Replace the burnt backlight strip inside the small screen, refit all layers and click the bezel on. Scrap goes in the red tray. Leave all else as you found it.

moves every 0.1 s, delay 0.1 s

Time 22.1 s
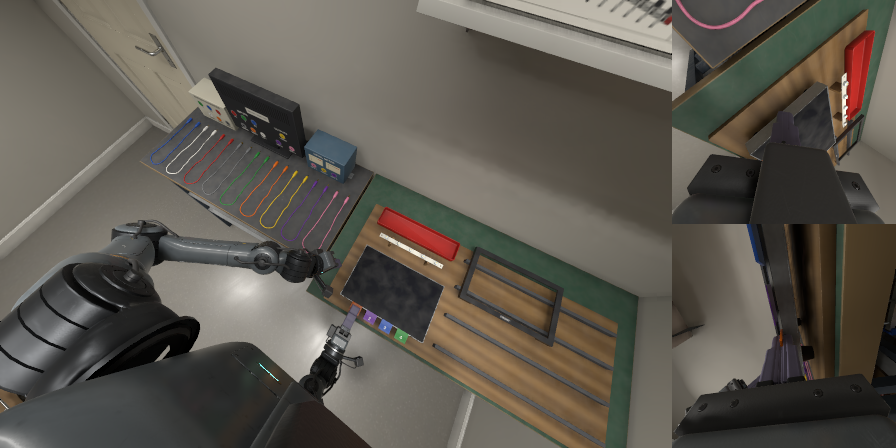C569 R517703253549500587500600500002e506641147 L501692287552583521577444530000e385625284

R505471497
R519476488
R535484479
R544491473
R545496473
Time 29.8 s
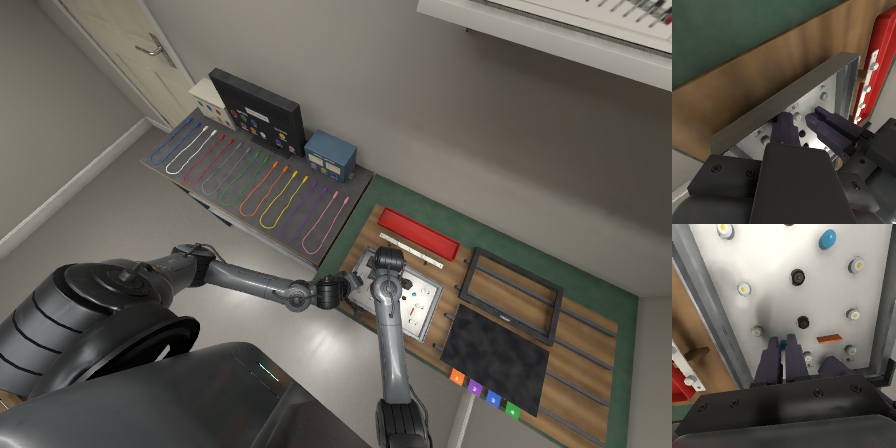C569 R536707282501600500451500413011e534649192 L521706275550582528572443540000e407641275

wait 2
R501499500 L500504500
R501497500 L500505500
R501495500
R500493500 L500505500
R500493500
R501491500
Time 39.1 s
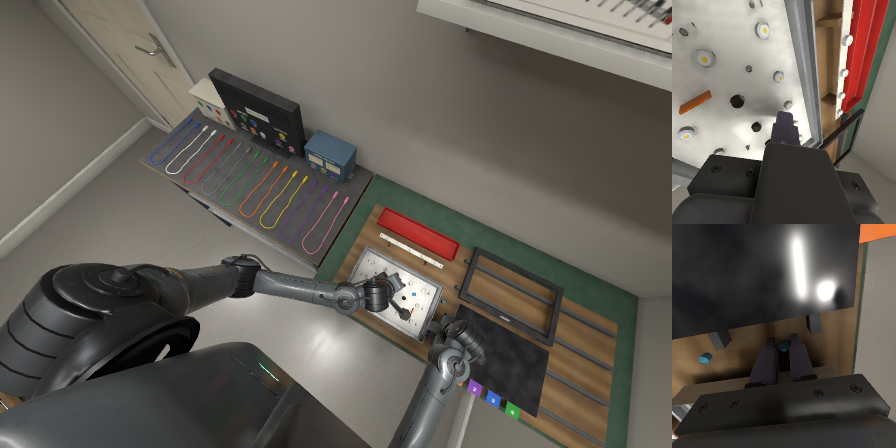C569 R582713234500600500451500413019e524649165 L552701274549582528572443540000e436647269

hold
hold
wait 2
R500490500
R500479501
R500469503
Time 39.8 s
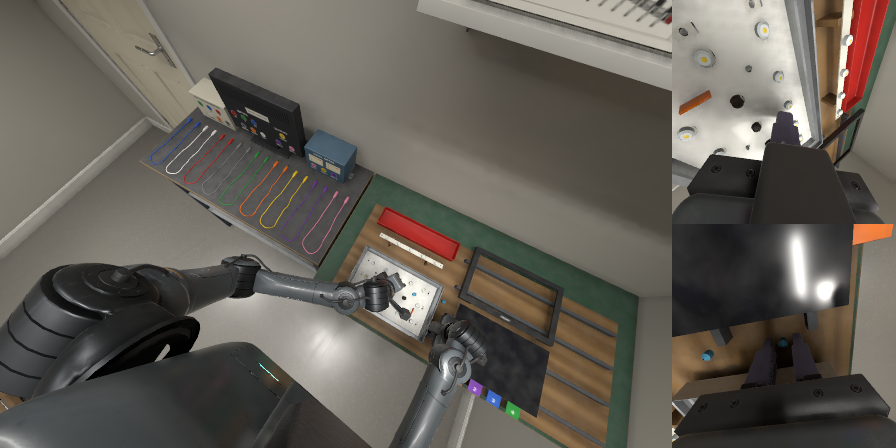C569 R582710234500600500451500413025e524649164 L552701274549582528572443540000e436647269

R498464507
R491472521
R484484535
R480493543
R480498545
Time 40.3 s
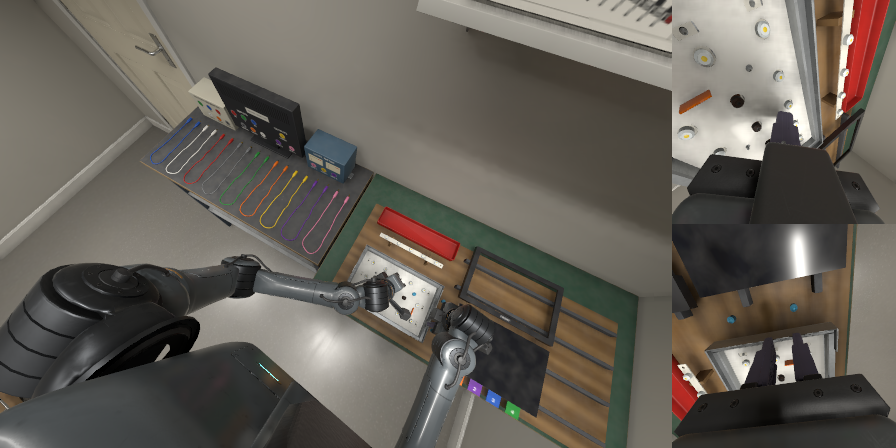C569 R578696243500600500451500413025e530650166 L552701274549582528572443540000e436647269

R481502542
R483504537
R489510523
R495515510
R498511503
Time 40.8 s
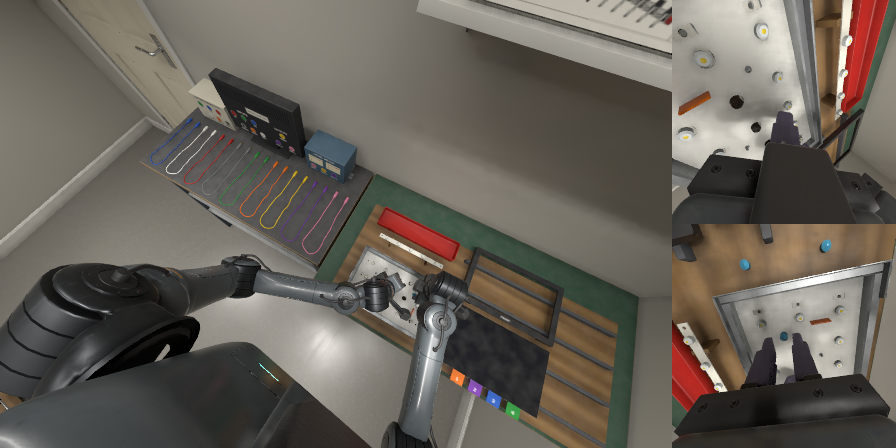C569 R569699263500600500451500413025e537650178 L552701274549582528572443540000e436647269

R499504501
hold
hold
R501505499 L500506500
R501511499 L500511500
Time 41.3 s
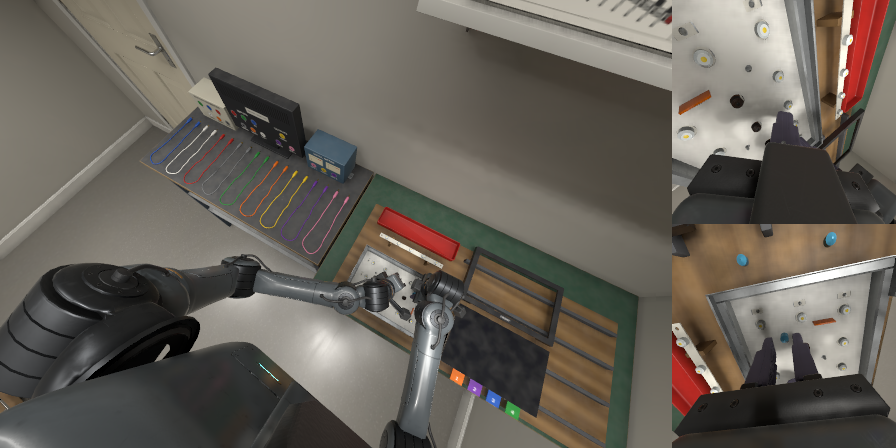C569 R568701264500600500451500413025e536650179 L552701274549582528572443540000e436647269

R500513499 L500512499
R500511500 L500509499
R500506500 L500505500
hold
hold
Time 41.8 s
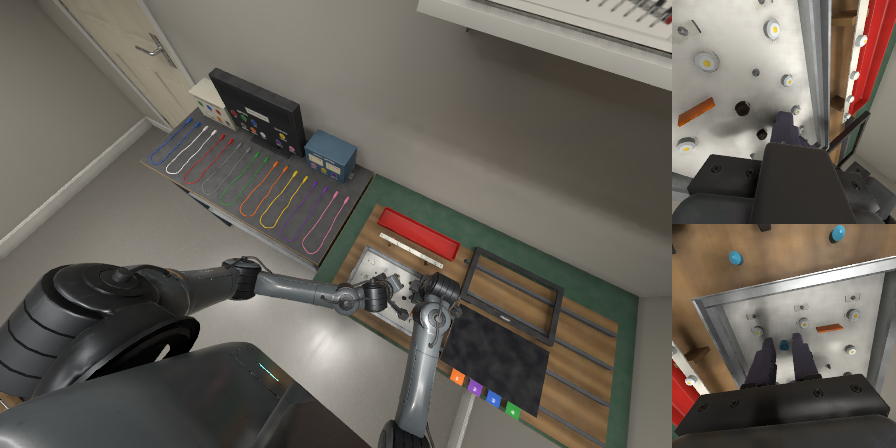C569 R569707263500600500451500413025e535650179 L552706274549582528572443540000e437647268

R500500500500500499475
hold
hold
hold
hold
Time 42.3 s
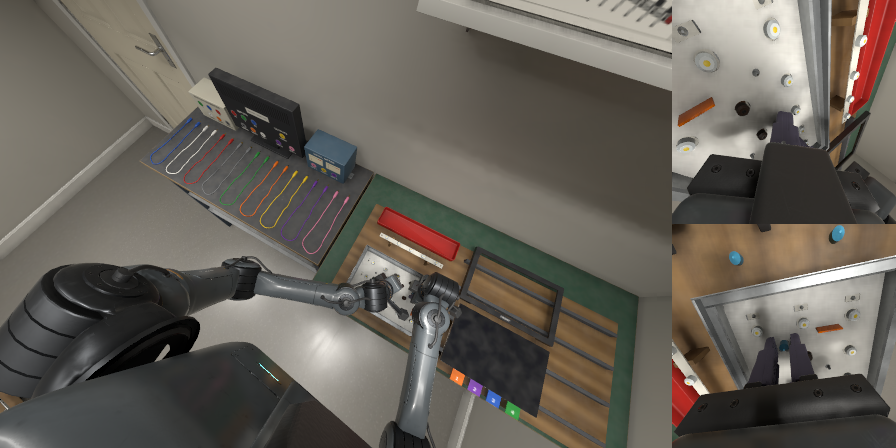C569 R568707263500600500451500413019e536650179 L552706274549582528572443540000e437647268

hold
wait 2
R501498500 L501504500
R501497500 L501505500
R501495500
R501492500
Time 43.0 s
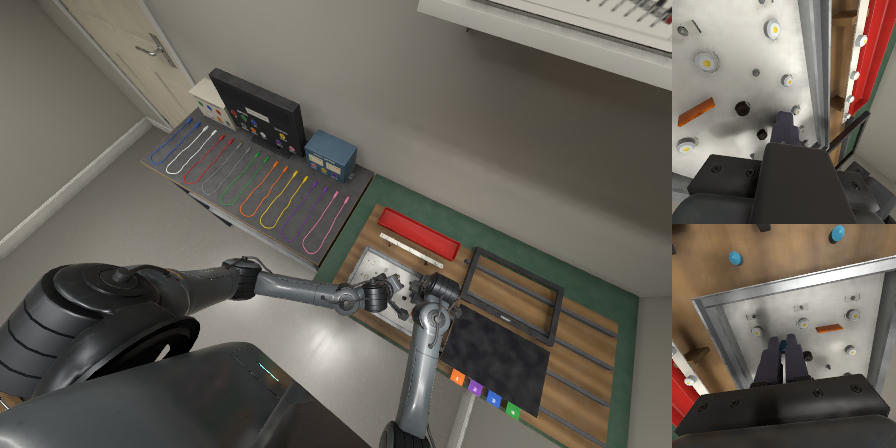C569 R568707263500600500451500413011e536650179 L553706274550582528572443540000e437647268

R500492500
R500491499
R502486498
R505481495 L501503500
R514484484 L501500500
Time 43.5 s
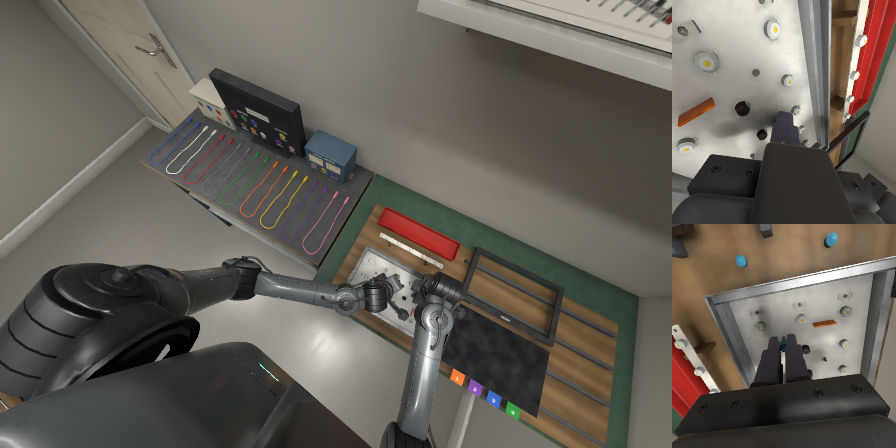C569 R569701263500600500451501413011e536650178 L552706274550582528572443540000e437647268

R523490471e498500485 L500496500500501501522
R529495464e495500483 L500488500
R531501463e492499485 L499481500501502501500
R527515468e490499490 L494486499502507505500
R520527476e491500495 L489494498503511508500
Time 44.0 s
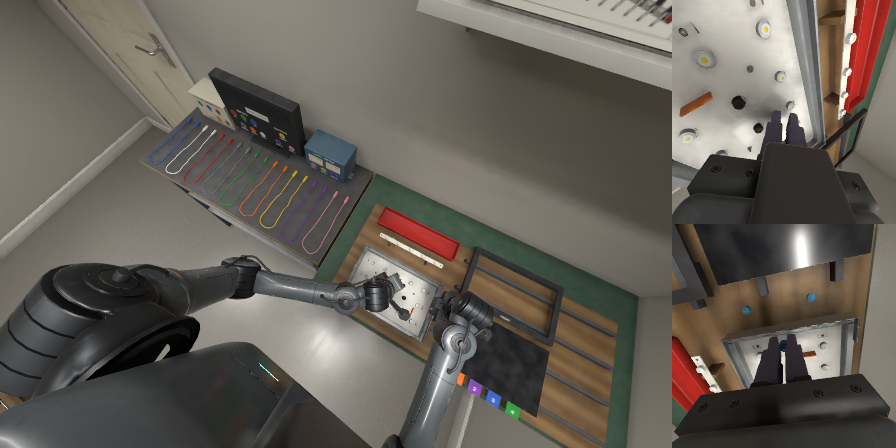C569 R581696248500600501451501413011e534650172 L552701274549583528573444539017e436647269

R510532487e494500499 L487499498504513509500
R503530496 L487499498504514509500
R500522500 L487498497504514510500
R499515500500500500514 L487498497504514510500
R500508500 L487499497504515510500
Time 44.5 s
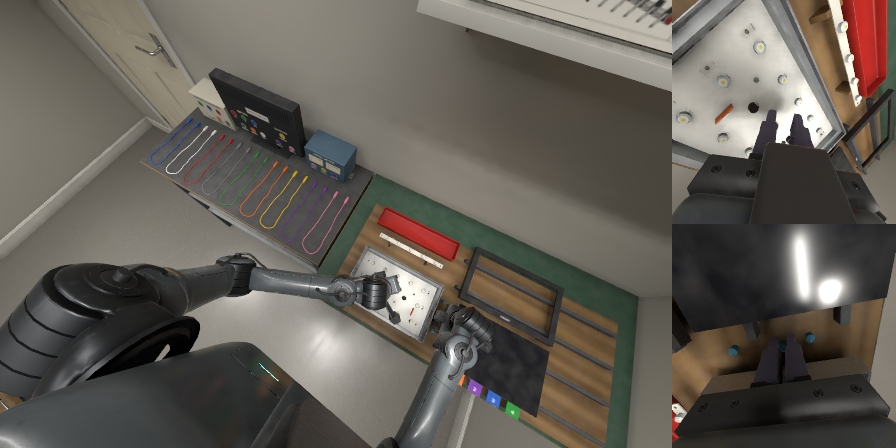C569 R587711242500600500451500413011e531650171 L546699272540589523589456515022e433647270

L487499497503515510500
L487499497503514510500
L488499497504514510500
L487499497504514510500
L487498498504514509500
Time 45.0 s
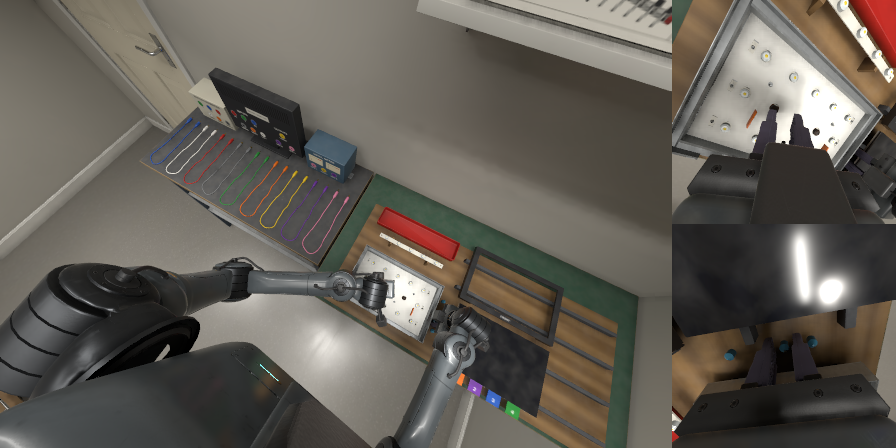C569 R587713242500600500451500413025e530650171 L538698271529594519596474486022e433648266

L487498498504514509500
L487498498504514510500
L488499498504513510500
L489500498504512509500
L491504499503509506500
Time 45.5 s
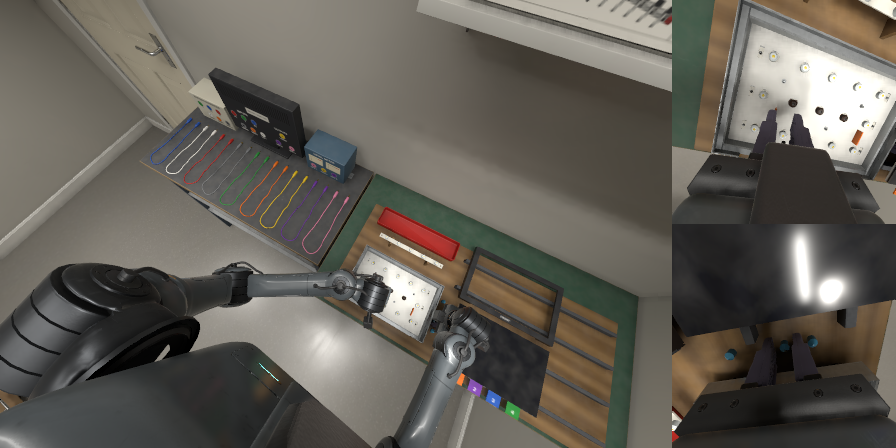C569 R587713242500600500451500413025e530650171 L532697270518596520592491462022e433649263

L495508499501505504500
L497507500500502502500
hold
hold
L500500500500500500500
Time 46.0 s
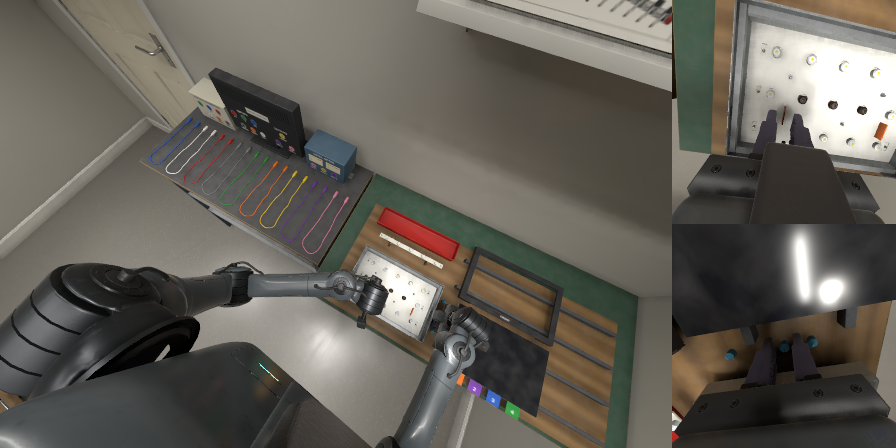C569 R587713242500600500451500413025e530650171 L528700269512597522587500451022e433648263

R500498500 L501501500
R500491500 L501506499
R500482500 L500511499
R500473500 L499513500
R500469500 L500512501
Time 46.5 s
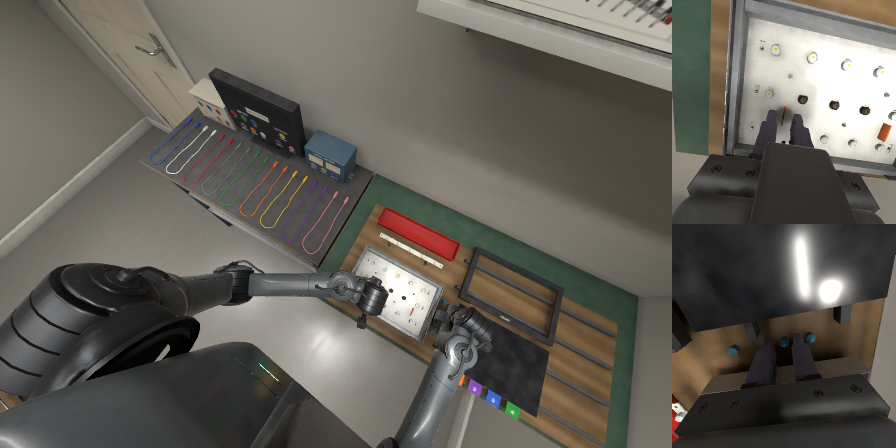C569 R587709242500600500451500413025e531650171 L529702269512597522587500451022e433648265

R500472500 L500507500
R500479500
R500489500
hold
R500500500
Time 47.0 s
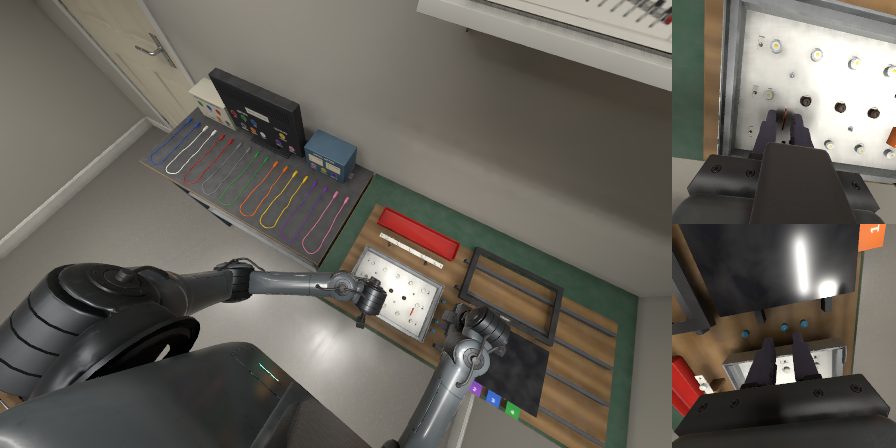C569 R587696242500600500451500413025e532650170 L528706269512597522587500451022e433648266

L500500500500500500478
hold
hold
hold
hold
hold
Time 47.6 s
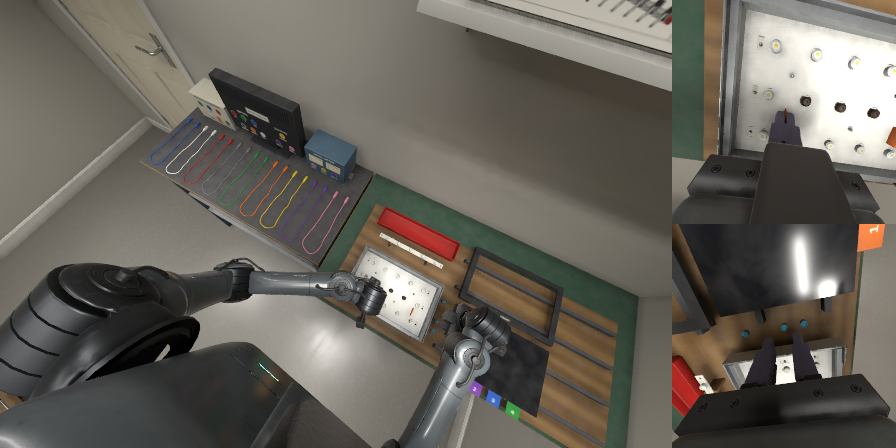C569 R587696242500600500451500413025e532650170 L528706269512597522587500451001e433648266

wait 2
L500492500
L500483500
L499474501
L494469504
L479477512e482503484
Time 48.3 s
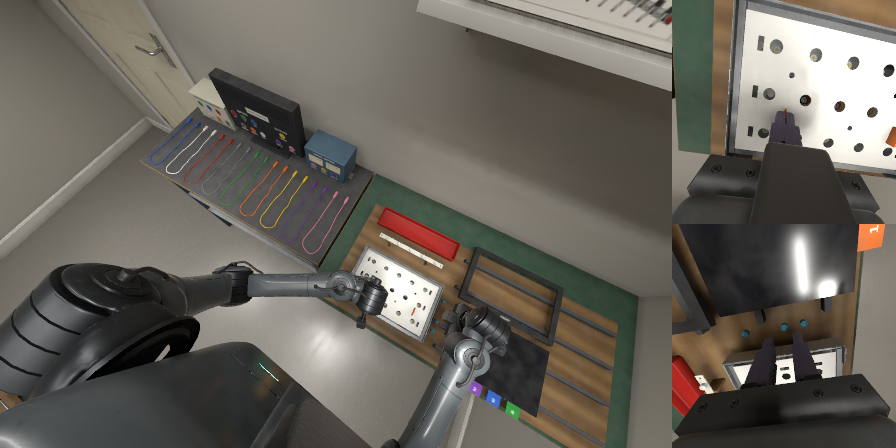C569 R587696242500600500451500413025e532650170 L528699269512597522587500451001e432649263

L463489521e467501485
L454497526e459498486
R498500501 L453500527e458496485
R493500505 L454501526e461494481
R484500511 L454500526e466493476
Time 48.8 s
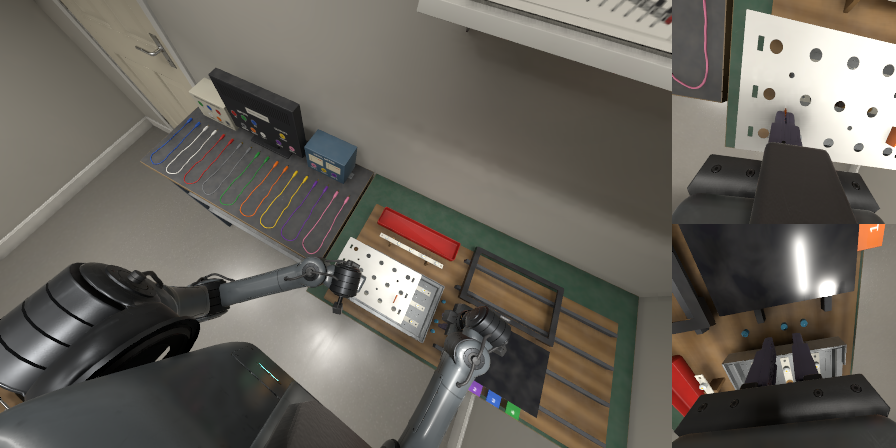C569 R587696242500600500451500413025e532650170 L511692278512597521587500451001e415648254

R474500517 L455500526e473492470
R467500521 L455501527e481493464
R463500524 L455500527e492494458
R461500526 L455500527e506496454
R460500527 L457500526e521497456
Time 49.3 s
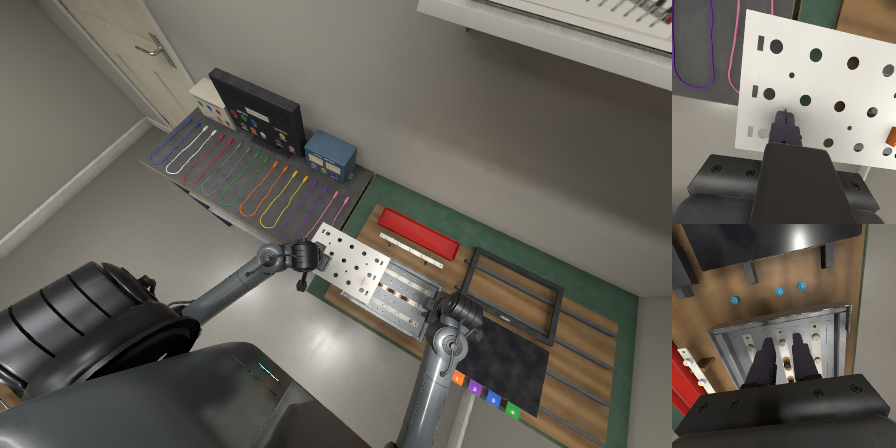C569 R574696250500600500451500413025e534650170 L486693293512597521587500451001e404645234

R460500527 L460500524e534499462
R463502525 L469500518e536500474
R469506521 L479500513
R480512513 L489499508
R491515505
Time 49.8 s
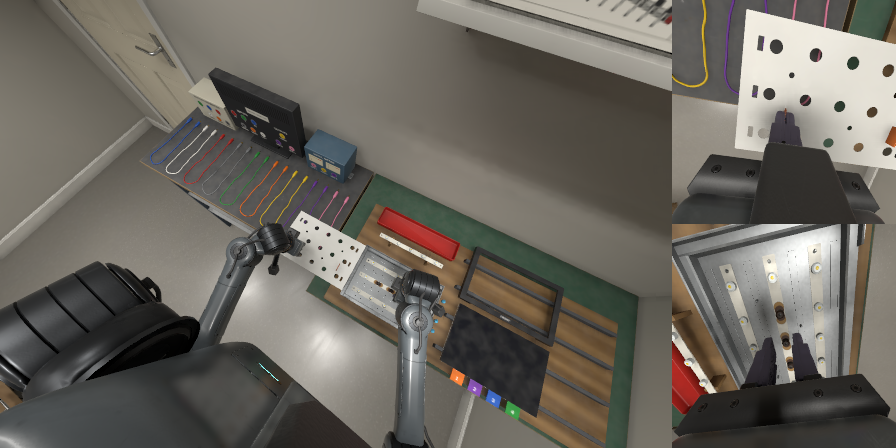C569 R552697264501600500451500413025e537650176 L465693304512597521587500451001e421644215

R498510501
hold
hold
R500500500
R500502500
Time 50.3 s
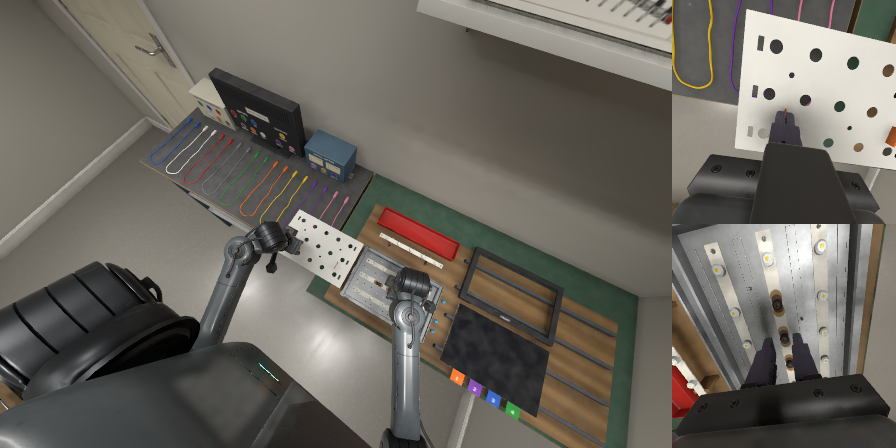C569 R549702266500600500451500413025e535650177 L463693306512597522587500451001e422644215

R500507500
R500512500
R500513500
R500512500
R500507499
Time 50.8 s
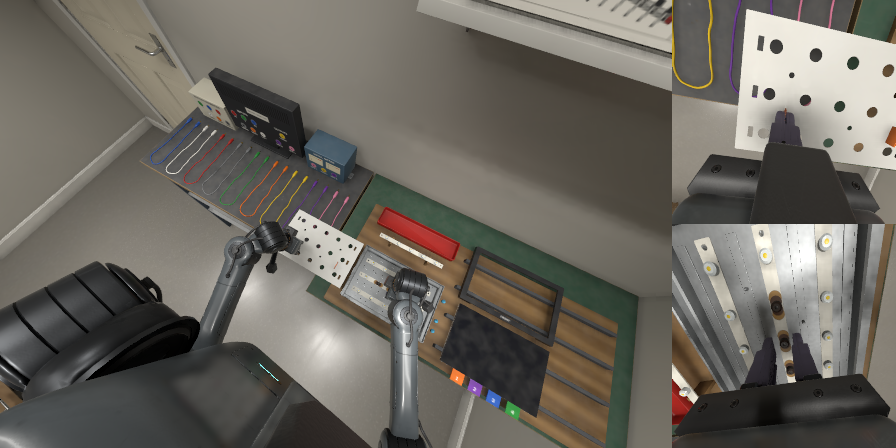C569 R549706266500600500451500413025e535650177 L463693305512597522587500451001e422644215

hold
hold
R500501500500500500475
hold
hold
hold
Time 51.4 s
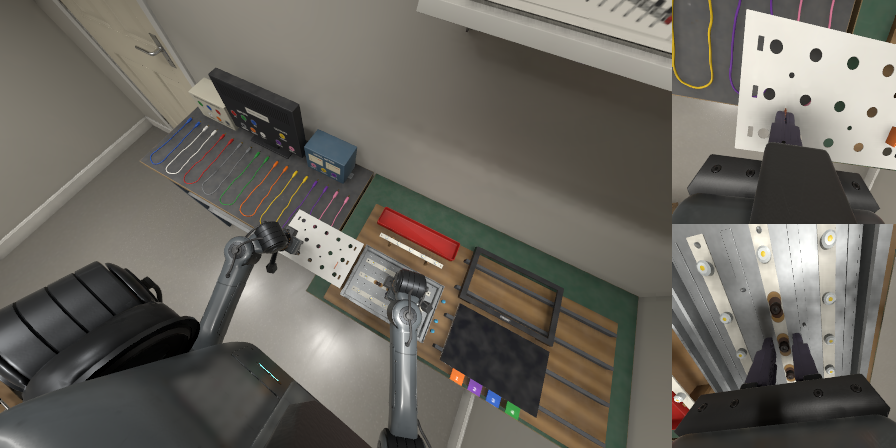C569 R549708266500600500451500413025e534650177 L463693305512597522587500451001e422644215

hold
hold
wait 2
R500495500
R500488500
R501481501
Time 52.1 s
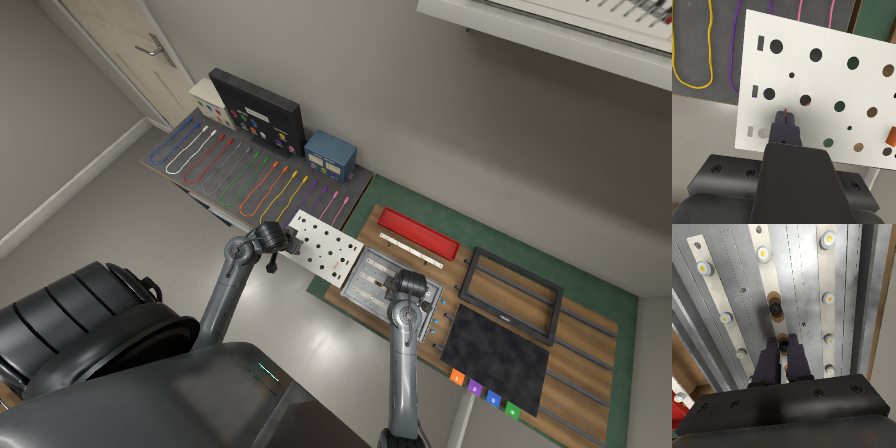C569 R548707266500600500451500413015e534650177 L463693305512597522587500451001e422644215

R502476503
R508476515501500500500
R516481528502500499500
R521490539502500499500
R524497543503500498500
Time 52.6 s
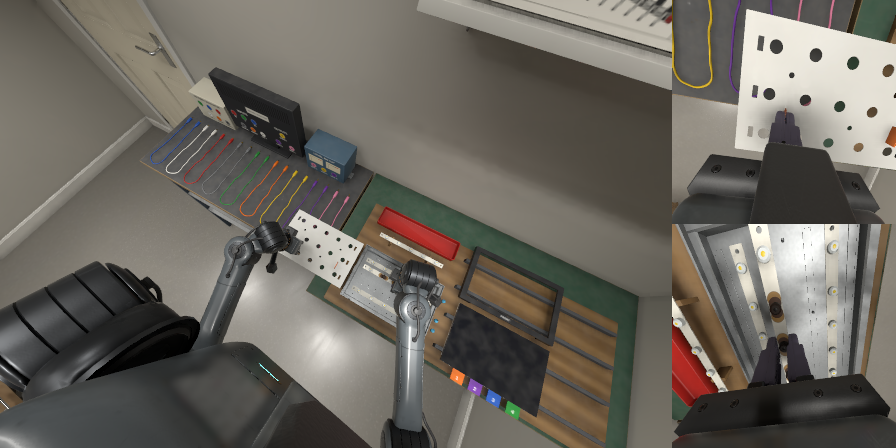C569 R552696273501600502451502413015e537650183 L463693305512597522587500451001e422644215

R525500545503500498500
R525501544503500498500
R525500545504500498500
R526500545504500498500
R526501545503500498500
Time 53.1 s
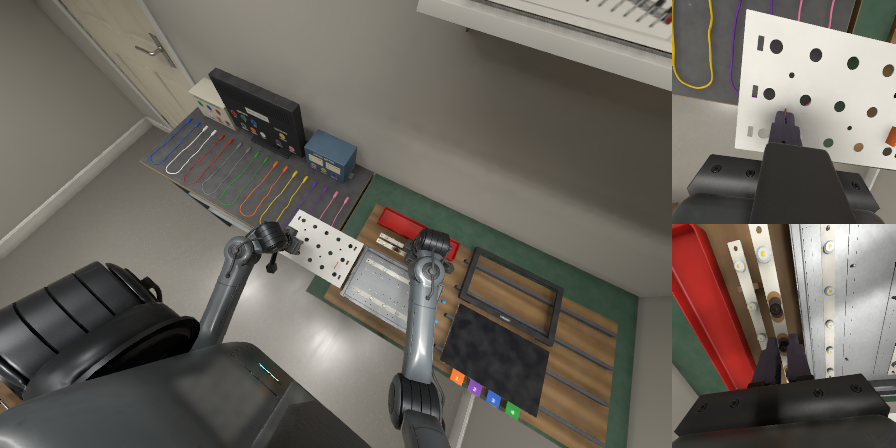C569 R564695294503600506451507413015e542644205 L463693306512597522587500451001e421644215

R525502544503500498500
R522510540503500498500e509474539
R519520533503500498500e508472537
R511527519
R504529506
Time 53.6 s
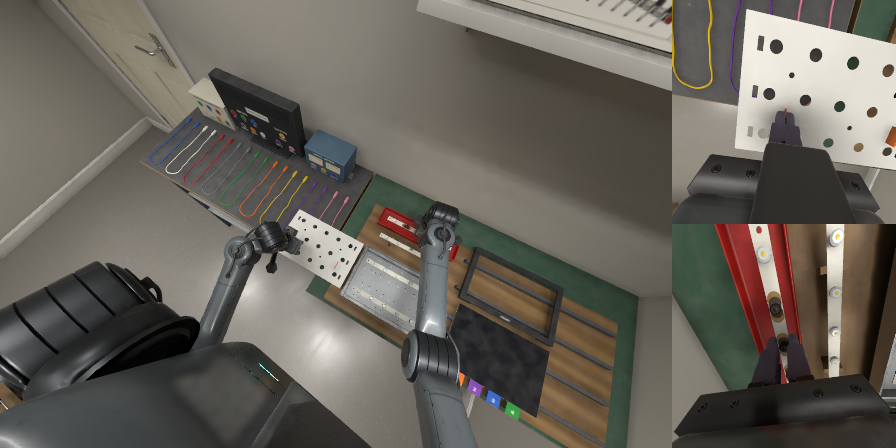C569 R578700320506599511452513413015e548630228 L463692306512597522587500451001e421644215

R500526499
R500518499501500500510
R501509500501500500507
hold
hold
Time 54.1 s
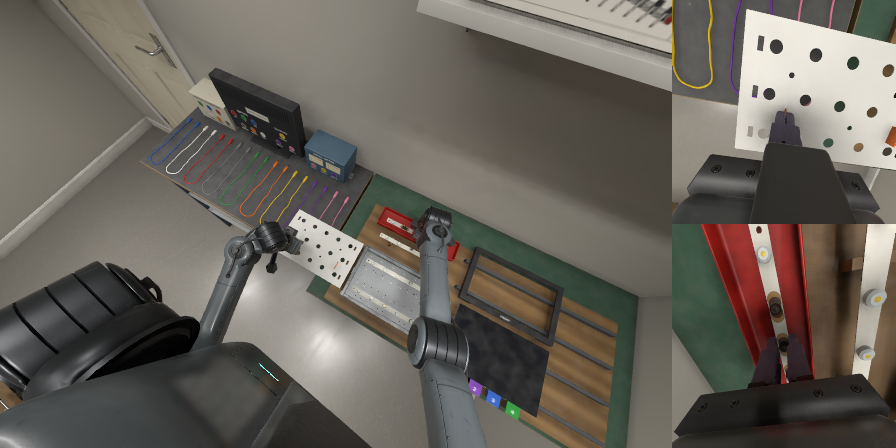C569 R579711321507599513452514414015e550625233 L463693305512597522587500451001e421644215

hold
R500500500
hold
hold
R500489500
R499478499499500500506
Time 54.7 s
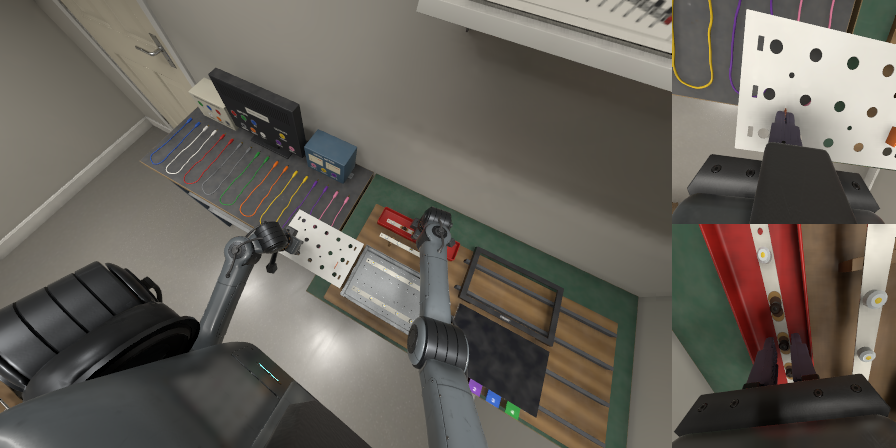C569 R579711321507599513452515414022e550625233 L463693305512597522587500451001e422644215

R495472490498500501500
R490471481496500502500
R483481469494500504500
R480492463493500505500
R483500468493500504500
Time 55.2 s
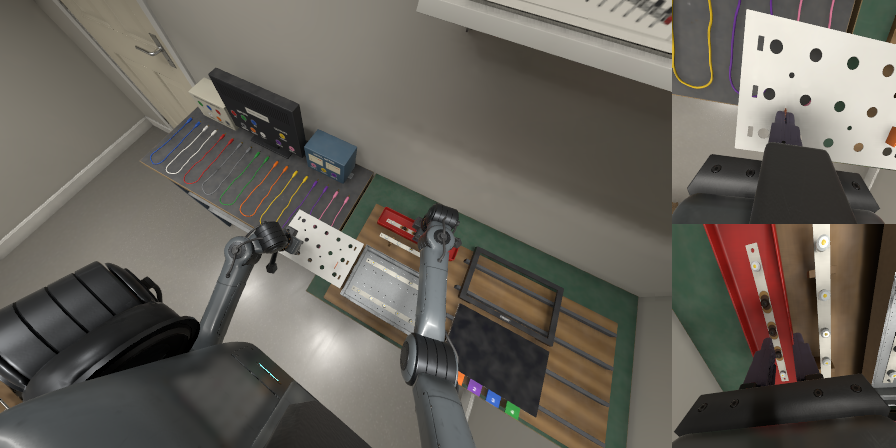C569 R575698313504600508451509413028e546635223 L463693306512597522587500451001e422644215

R488502478495500502500
R494501490
R498501496
hold
hold
